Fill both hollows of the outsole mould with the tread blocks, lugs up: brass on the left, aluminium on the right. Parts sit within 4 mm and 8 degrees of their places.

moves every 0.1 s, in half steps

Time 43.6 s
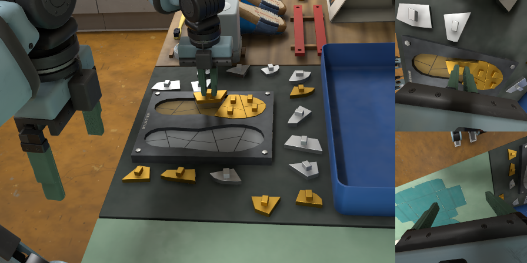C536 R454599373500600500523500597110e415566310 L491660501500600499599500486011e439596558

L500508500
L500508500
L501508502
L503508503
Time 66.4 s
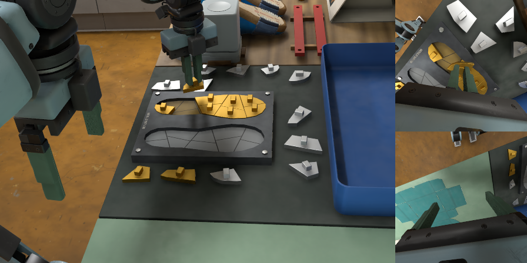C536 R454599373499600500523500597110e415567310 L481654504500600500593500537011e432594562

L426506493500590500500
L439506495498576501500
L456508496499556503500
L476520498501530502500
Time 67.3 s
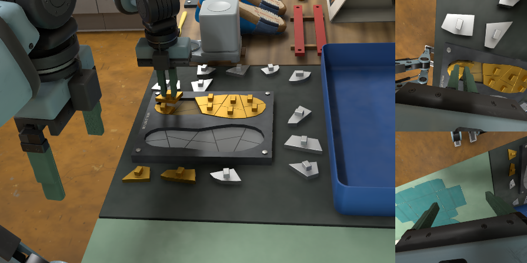C536 R454599373500600500523500597110e415567310 L468660503499600500599501486011e425597566

L500500500
L500504500
L500508500
L500510500
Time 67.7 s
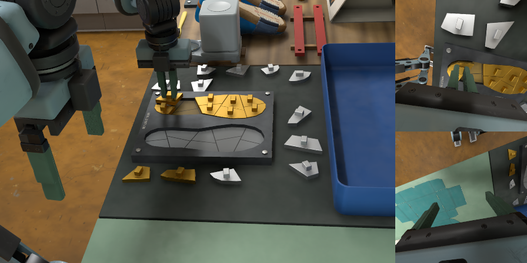C536 R454599373500600500523500597110e415567310 L468661503499600500599501486011e425597566

L500510500
L498510501
L498508501
L498508501
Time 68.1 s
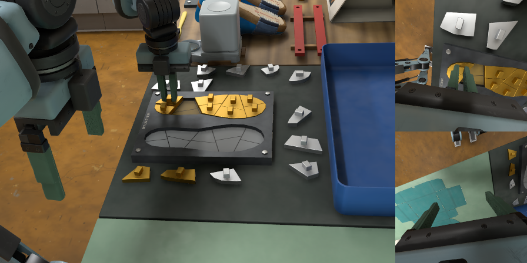C536 R454599373500600500523500597110e415567310 L468663503499600500599501486011e425598566

L500506500
hold
hold
L500502500500500500512
hold
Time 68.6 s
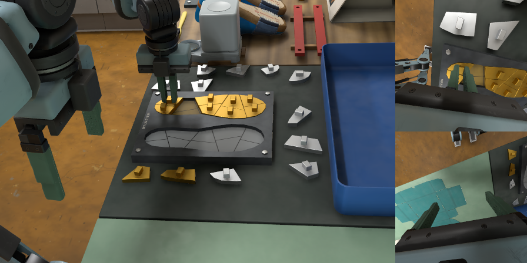C536 R454599373500600500523500597110e415567310 L468664503499600499599501486013e425598566

hold
hold
L500494500
L500472500
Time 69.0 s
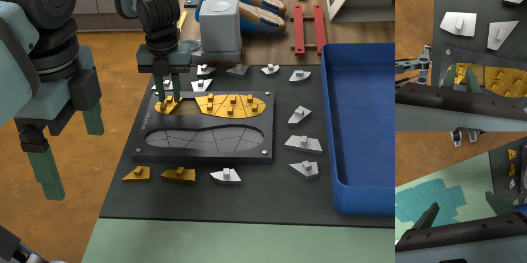C536 R454599373499600500523500597110e415567310 L468663503499600500599501486023e425598566

L498454494499502498500
Re500500500 L493464473500504500500e516484492
L489482449500506500500
L485490423500508500500
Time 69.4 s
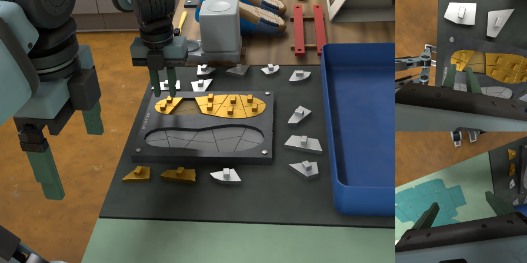C536 R454599373500600500523500597110e415567310 L466656495500600499599500483023e428595564

L478494404500510500500
L476498398500510500500e589476438
L476502398500510500500e587474426
L476508398500510500500e588480416
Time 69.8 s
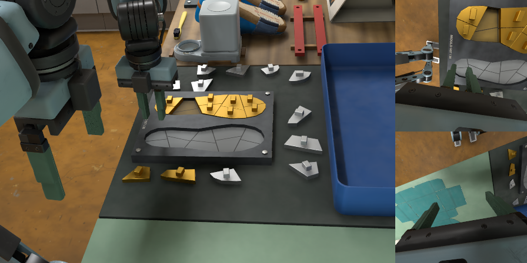C536 R454599373499600500523500597110e415567310 L461656473500600500597500475023e447590551

L475514399500510500500e583490409
L476520396498510501500e574498401
L478524402498510501500e566502400
L482522420498510501500
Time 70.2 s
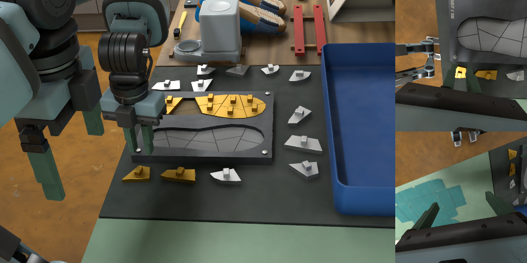C536 R454599373499600500523500597110e415567311 L456661452499600500595501468023e464589529

L487518441
L492510471500502500500
L497502492
hold
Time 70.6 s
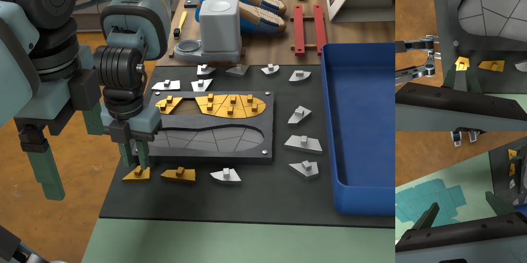C536 R454599373500600500523500597110e415567311 L454662447499600500594501466023e468590520

hold
L500512500
L500522500
L500522500
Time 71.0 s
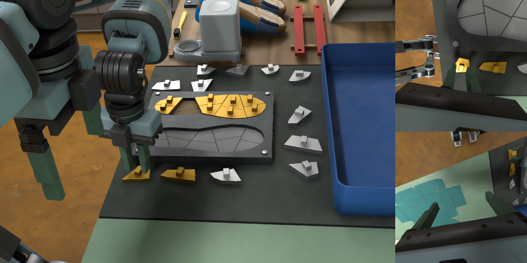C536 R454599373500600500523500597110e415567310 L454665446499600500594501466023e469592520

L500516500
L500510500
hold
hold
hold
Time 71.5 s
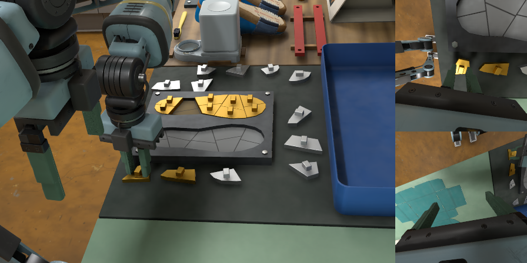C536 R454599373500600500523500597110e415567310 L454667446499600500594501466023e469593520

L501500502500500500477
hold
hold
L500500500
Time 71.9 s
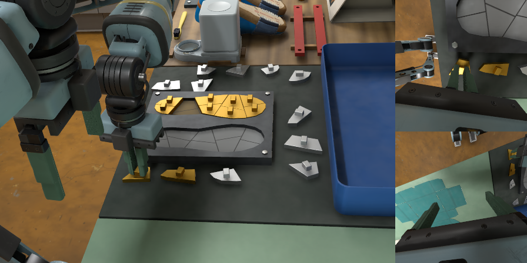C536 R454599373500600500523500597110e415567310 L454667447499600500594501466011e469593520

L500484500
L500456500
L504438511e488462521
Re499498498 L513440532500496500500e475464544
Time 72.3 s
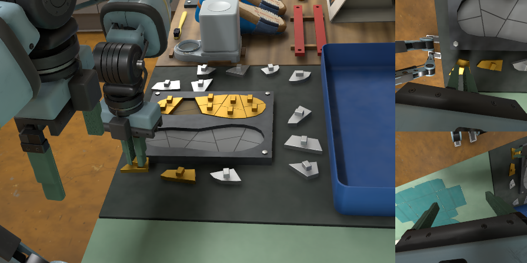C536 R454599373499600500523500597110e415567310 L455659448499600500594501466011e467589522

L526454559500492500500e462478570
L534476582500492500500e450500589
L540488594500490500500e438508597
L541496598500490500500e432512588
